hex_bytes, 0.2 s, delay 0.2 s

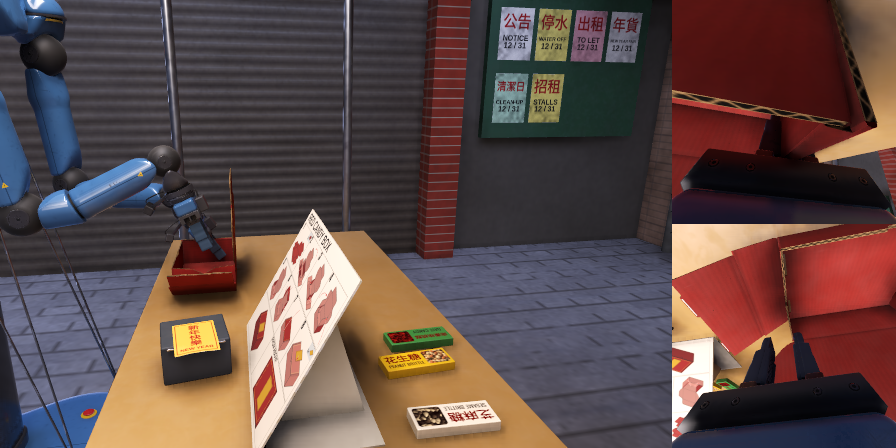R -326 362 1166, 37 93 7, -23 1 97, 28. L -353 474 1418, 55 83 11, -21 0 98, 13. Base. Camera 502, 0 26 97, 100 -1 0

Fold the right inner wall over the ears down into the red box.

7C05698457F97DB7F95C1800800800800800800FF6800800800
